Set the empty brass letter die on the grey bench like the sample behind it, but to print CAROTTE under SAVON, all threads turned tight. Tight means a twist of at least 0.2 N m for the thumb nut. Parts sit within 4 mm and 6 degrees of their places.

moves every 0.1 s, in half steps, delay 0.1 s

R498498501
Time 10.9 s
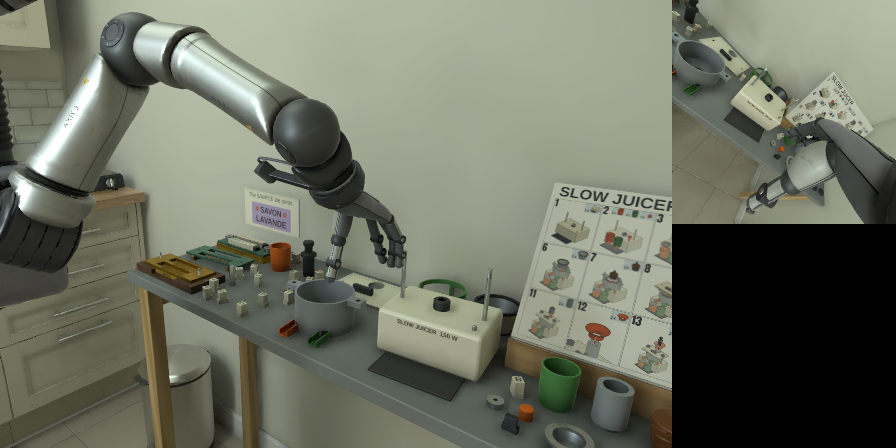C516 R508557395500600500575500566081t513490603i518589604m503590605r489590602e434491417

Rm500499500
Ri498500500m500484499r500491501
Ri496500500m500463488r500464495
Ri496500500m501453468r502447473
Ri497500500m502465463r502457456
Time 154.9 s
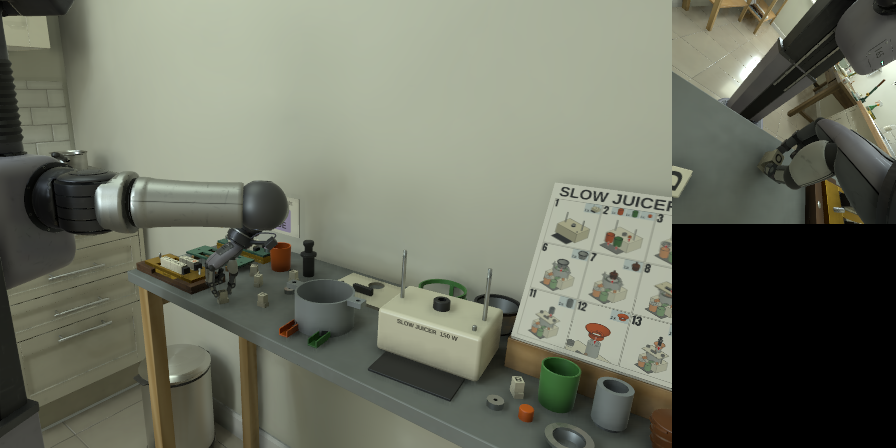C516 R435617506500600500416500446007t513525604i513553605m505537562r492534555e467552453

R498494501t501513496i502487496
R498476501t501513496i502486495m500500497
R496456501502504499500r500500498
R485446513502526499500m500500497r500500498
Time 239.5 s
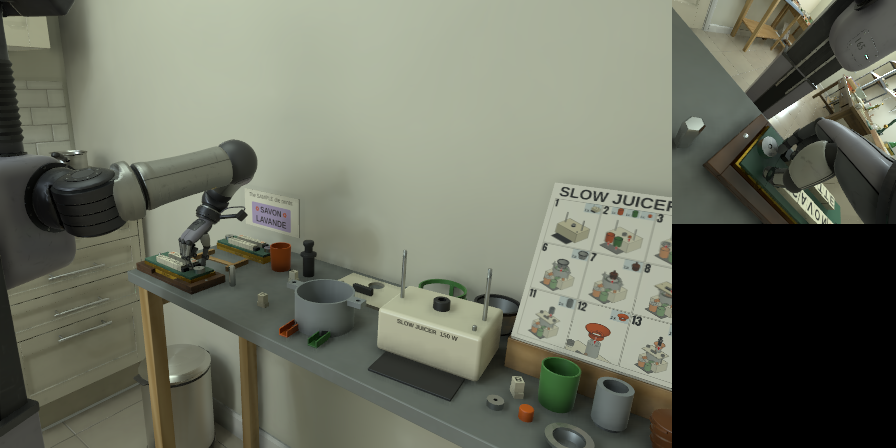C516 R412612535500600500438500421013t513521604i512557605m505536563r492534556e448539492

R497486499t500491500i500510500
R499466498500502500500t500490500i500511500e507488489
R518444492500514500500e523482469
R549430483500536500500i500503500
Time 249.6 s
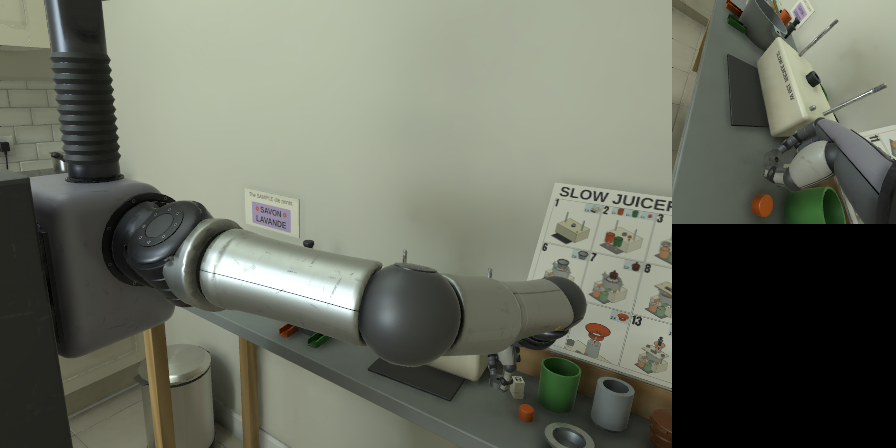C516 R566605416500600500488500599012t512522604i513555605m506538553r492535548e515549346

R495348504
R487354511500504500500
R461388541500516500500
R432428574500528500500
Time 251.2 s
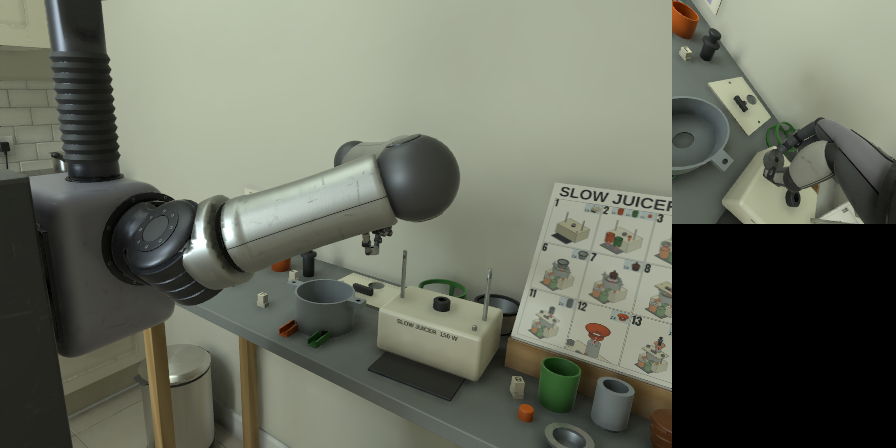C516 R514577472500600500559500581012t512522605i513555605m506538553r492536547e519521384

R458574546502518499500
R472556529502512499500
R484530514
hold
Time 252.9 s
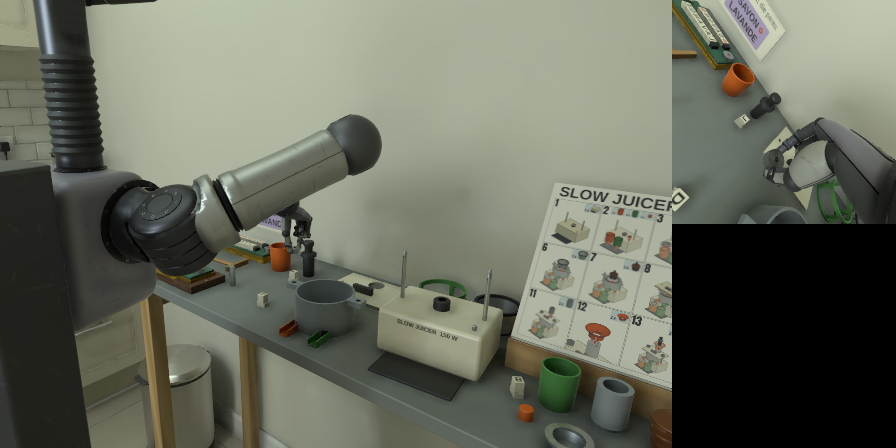C516 R468591520500600500547500588012t513522604i513555605m506538553r492536547e497522446

B513548578
B513547577
B513545573
B512542568
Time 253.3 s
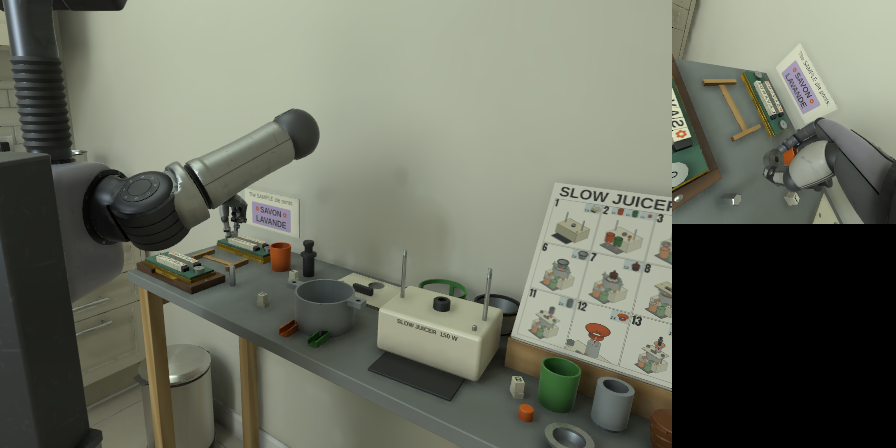C516 R424591545500600500526500597012t513522604i513555605m506538553r492536547e470522480

B511537561
B509531552
B507525540
R503498497501500502500 B505518528
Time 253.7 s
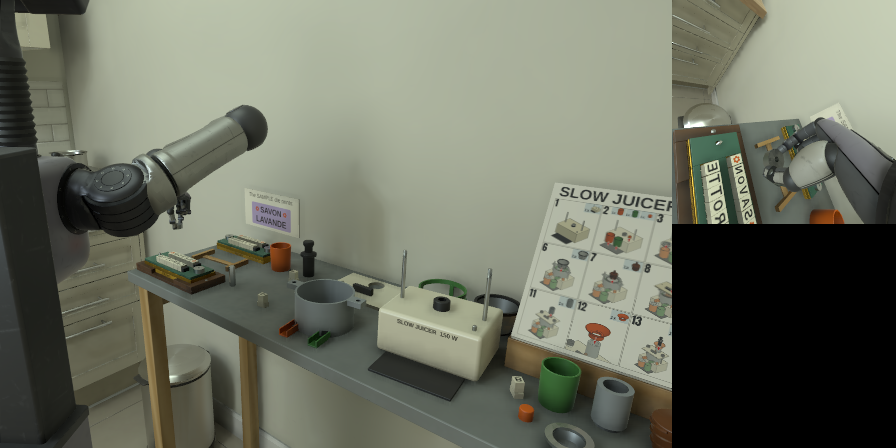C516 R388591557501600500509500600012t513522604i513555605m506538553r492536547e447522499

B503510516
hold
hold
hold
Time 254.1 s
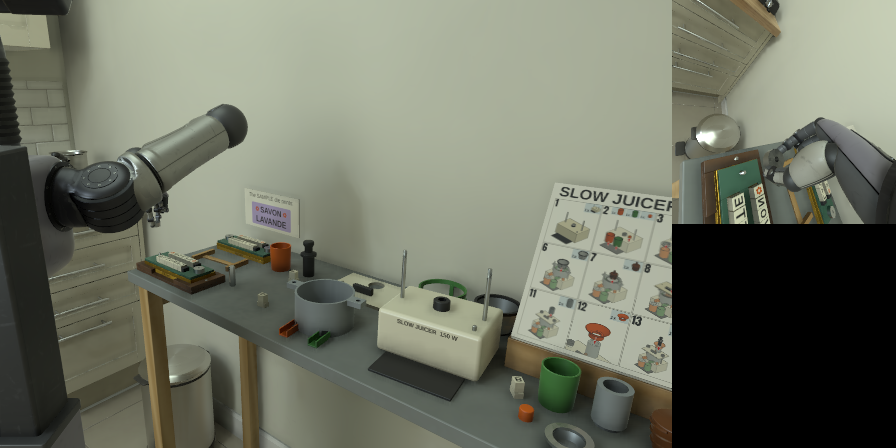C516 R379591559500600500505500600012t513522604i513555605m506538553r492536547e443522502

hold
hold
R497518499
R499540498
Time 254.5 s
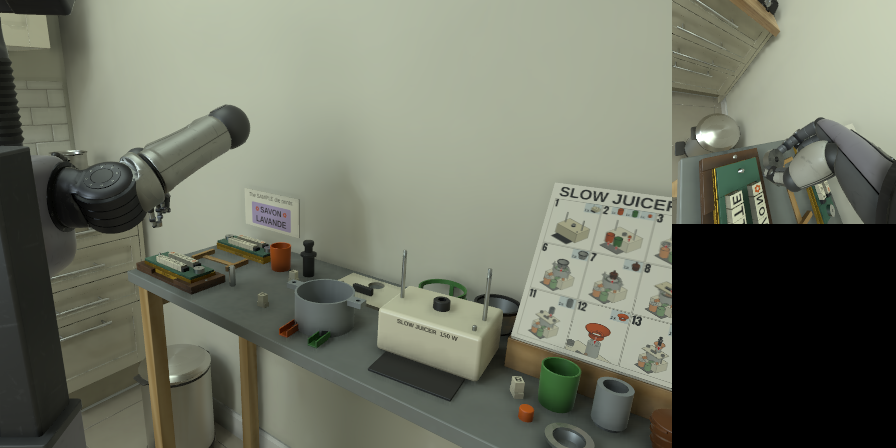C516 R380591559500600500505500600012t513522604i513555605m506538553r492536547e443522502

R501566496
R501578496500502500500
R499574498
R499556498
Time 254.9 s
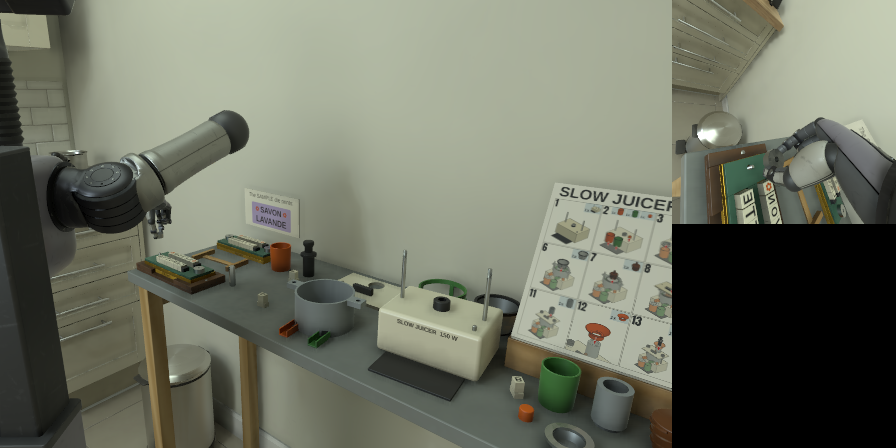C516 R380602559500600500506500600012t513522604i513555605m506538553r492536547e441527506

R497532499
Rt500511497
hold
hold
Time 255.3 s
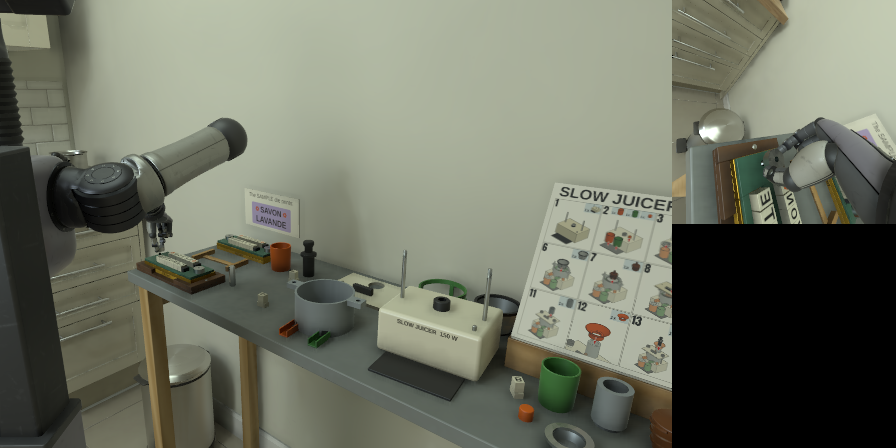C516 R380608559500600500506500600012t513522604i512555605m506538553r492536547e440529507

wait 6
R499498498
hold
hold
R499500496
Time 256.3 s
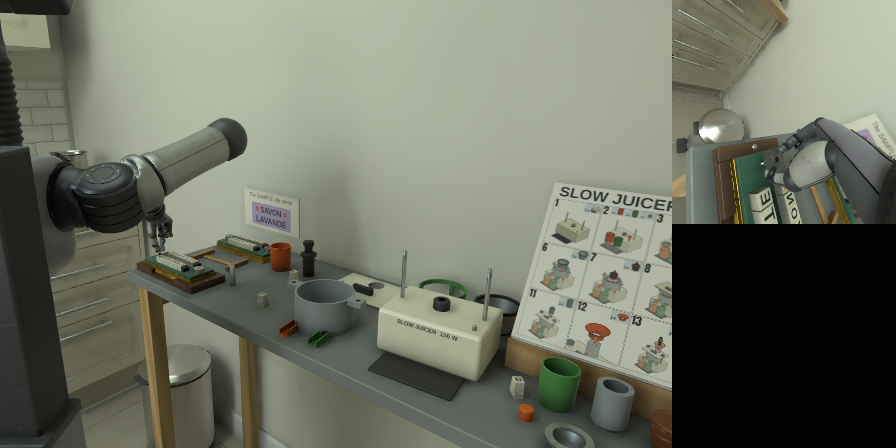C516 R380608559500600500506500600012t512522604i512555605m506538553r492536547e441529507

R499504496
R499506496499500498500
R499506498
R499504498
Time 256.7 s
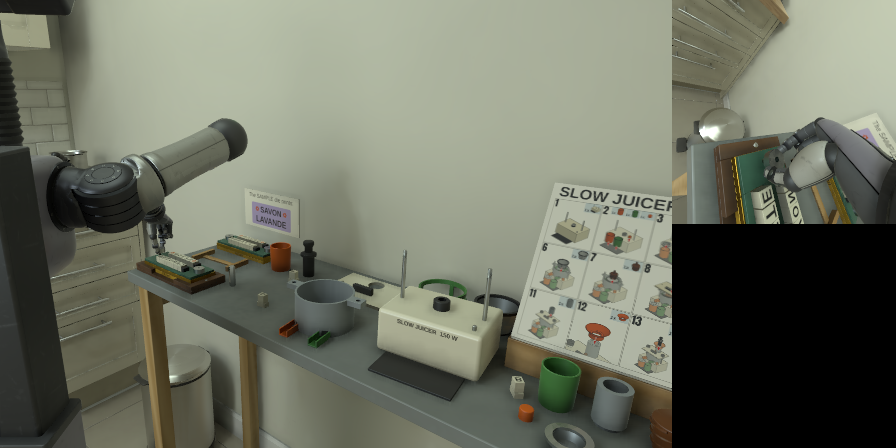C516 R381609558500600500506500600012t512522604i512555605m506538553r492536547e440530507

R499504498
R497504499
R497504499
R497506499
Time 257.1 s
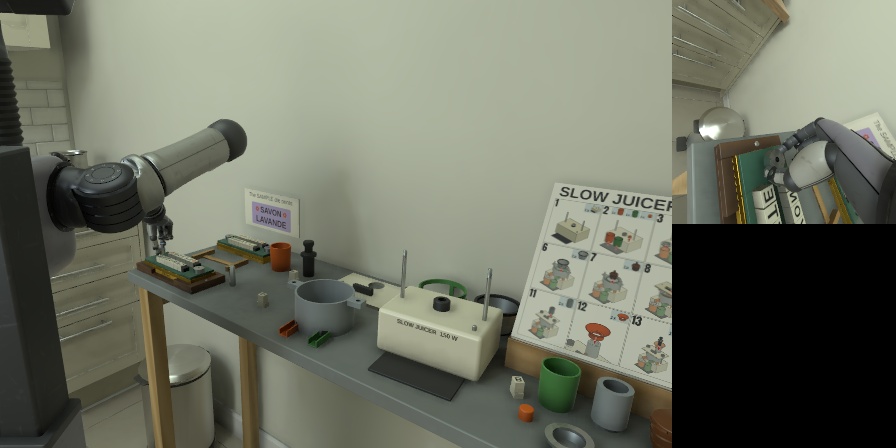C516 R381610558500600500506500600012t512522604i512555605m506538553r492536547e440530507

R497508499t503511497
R497498499
hold
hold
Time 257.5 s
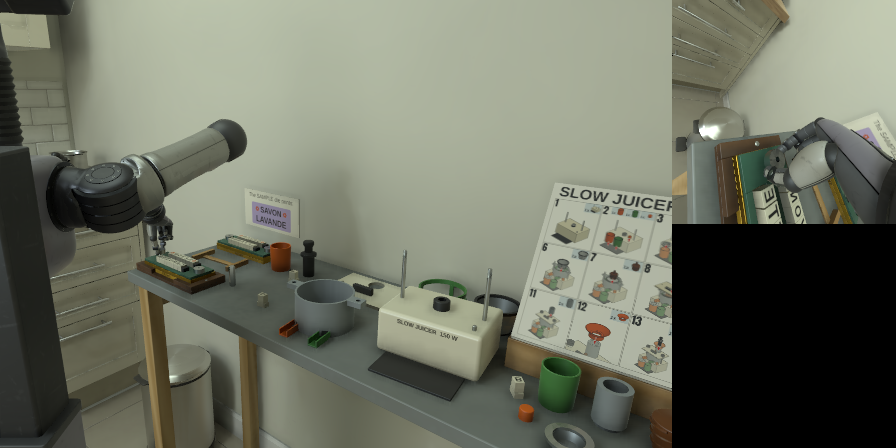C516 R381610558500600500506500600012t513522604i512555605m506538553r492536547e440530507

hold
hold
hold
R498494501
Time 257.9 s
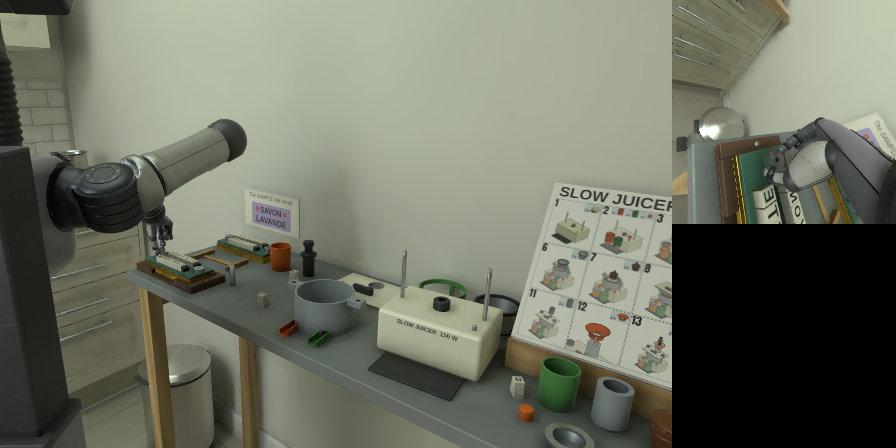C516 R381610558500600500506500600012t513522604i513555605m506538553r492536547e440530507

R498490501501500502500
R498490501
hold
R497496499
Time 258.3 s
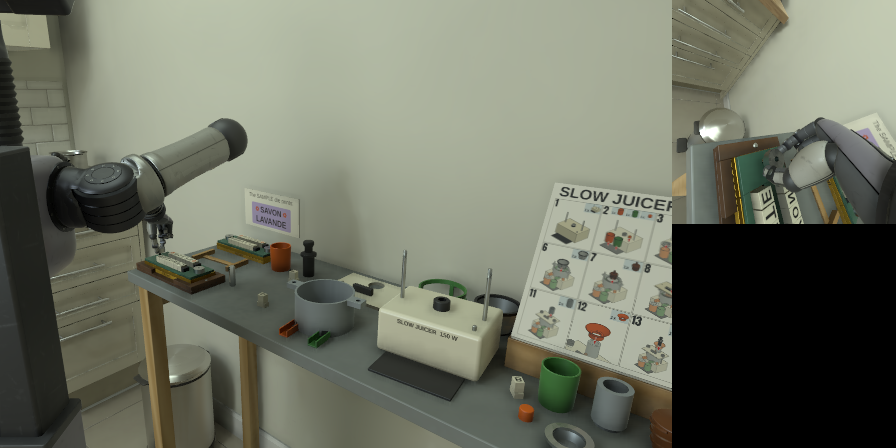C516 R381609559499600500506500600012t514522604i512555605m506538553r492536547e441529507

Rt500511497
hold
hold
hold
hold
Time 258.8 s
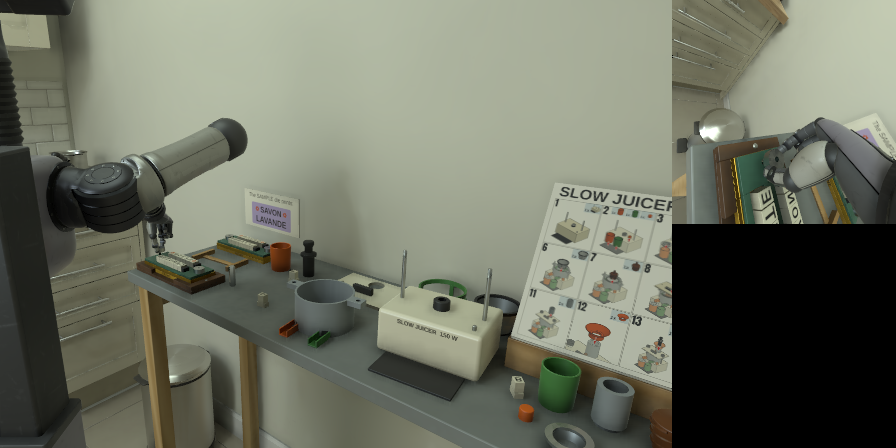C516 R381609559499600500506500600012t513522604i512555605m506538553r492536547e441529507

R497502497
hold
R497502497
R497502499
R497504499
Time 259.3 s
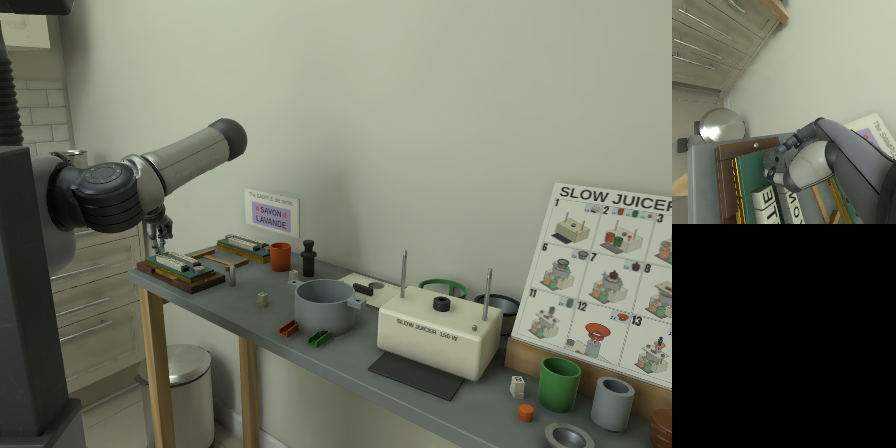C516 R380609558500600500506500600012t513522604i512555605m506538553r492536547e440529507

R497506499
R497506499
R497506499
R497506499
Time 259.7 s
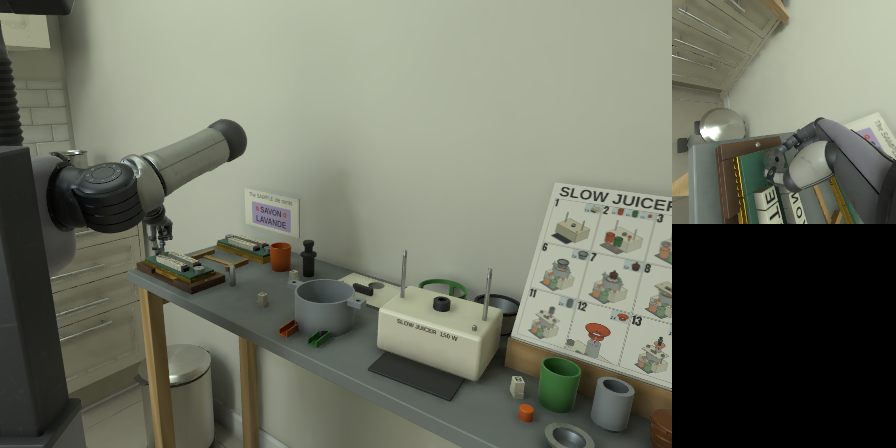C516 R380610558499600500506500600012t513522604i512555605m506538553r492536547e440530508

hold
hold
hold
R499500498499522498500
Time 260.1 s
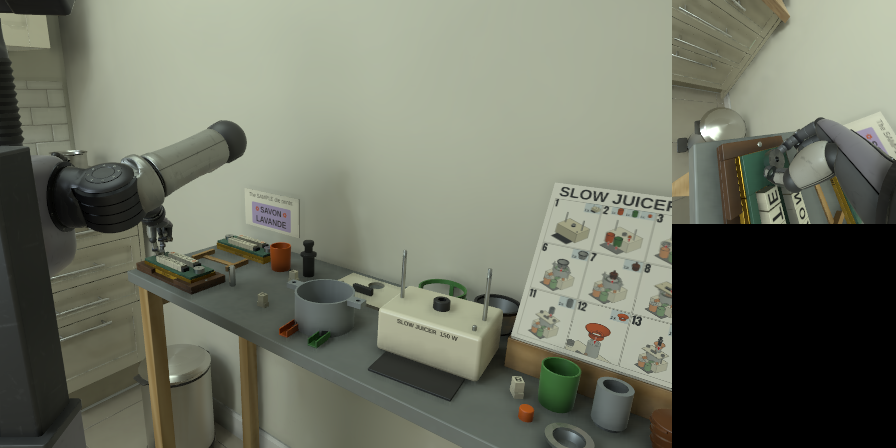C516 R380611558499600500506500600012t513522604i512555605m506538553r492536547e440530508

R499500498499546498500
R499500498499562498500
R499500496502566499500
R499500496502566499500e458512525
